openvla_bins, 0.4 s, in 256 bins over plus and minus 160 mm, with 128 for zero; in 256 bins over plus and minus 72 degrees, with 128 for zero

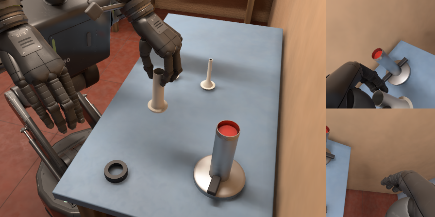R -184 -11 539, 1 73 69, 71 48 -52, 96, tips 15 -12 123, 21 106 124, 4 106 125, -13 107 122, -28 104 102. L -8 -72 696, 0 73 69, -83 -38 40, 20, tips 15 -27 124, 24 -61 126, 6 -61 126, -10 -42 56, -22 -41 51. Base. Camera 663, -1 -73 -68

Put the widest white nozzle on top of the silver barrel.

128 128 128 128 128 128 255 128 128 128 128 128 128 128 128 128 128 128 128 128 128 128 180 127 75 128 135 135 12 128 127 128 128 129 127 128 129 127 129 127 128 128 128 128 128 128 128
